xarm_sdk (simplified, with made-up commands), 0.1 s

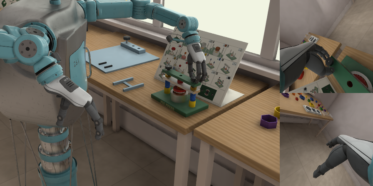R 270 -479 258, 0 0 -100, 96 -29 0, 96, tips 15 -12 123, 21 106 124, 4 106 125. L 586 119 156, 2 0 -100, -51 86 -1, 41, tips 15 -19 124, 24 -75 126, 6 -75 126. Base. Camera 496 -1176 710, -9 89 -44, 99 11 1
right.set_servo_cartesian([270.1, -478.5, 258.1, -179.9, 0.1, 72.9])
right.set_gripper_position(850)
right.move_thumb(15.0, -12.0, 123.1)
right.move_index(21.2, 105.6, 124.2)
right.move_middle(4.0, 106.3, 125.3)
left.set_servo_cartesian([586.2, 118.7, 155.7, -179.5, 0.9, -149.3])
left.set_gripper_position(361)
left.move_thumb(15.5, -19.1, 124.0)
left.move_index(23.9, -74.9, 125.7)
left.move_middle(6.3, -74.8, 125.6)
base.move(0.0, 0.0, 0.0)

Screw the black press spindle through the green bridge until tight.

right.set_servo_cartesian([270.4, -479.0, 258.0, -179.9, 0.1, 72.9])
left.set_servo_cartesian([584.7, 117.0, 158.7, -179.2, 0.5, -131.2])
left.set_gripper_position(358)
left.move_thumb(15.1, -19.3, 124.0)
left.move_index(23.8, -74.7, 125.7)
left.move_middle(6.2, -74.6, 125.6)
base.move(0.1, 0.0, 0.0)
